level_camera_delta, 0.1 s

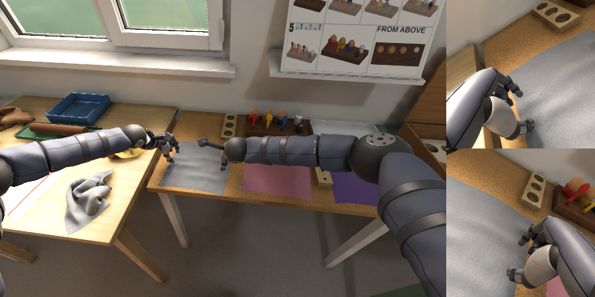R 4 585 489, -20 98 3, 18 1 98, 26, tips 15 19 124, 15 75 125, 6 43 74, -10 40 66, -21 39 60. L -195 586 526, 21 98 -4, -18 -1 -98, 27, tips 15 -18 124, 15 -76 126, 6 -44 74, -10 -40 66, -22 -39 60. Base. Head 6 46. Camera 617, 0 72 69, 100 0 0

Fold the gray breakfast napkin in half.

R500503499500500500499t500500500i499501500m500500499r500500499l500500499 L500503498500500500501t500500500i500501500m499500500r500500500l500500500
